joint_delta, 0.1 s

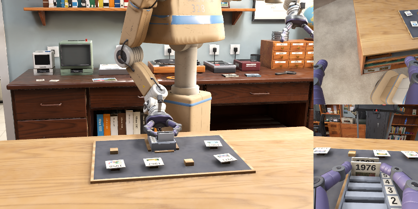R joints -29 -3 -2 79 50 26 117, 241 -465 893, 73 -68 -8, -68 -73 0, 46, tips 0 -31 146, 0 31 146. L joints 86 63 -86 121 -44 -2 -172, 429 188 1152, 40 -61 -68, -78 -62 10, 126, tips 0 75 146, 0 -74 147. Torso joints 650. Base. Camera 878 -1303 1256, -60 76 -25, 78 62 0

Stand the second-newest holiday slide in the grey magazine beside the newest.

R501500500499499500500501t500498500i500501500 B500500500
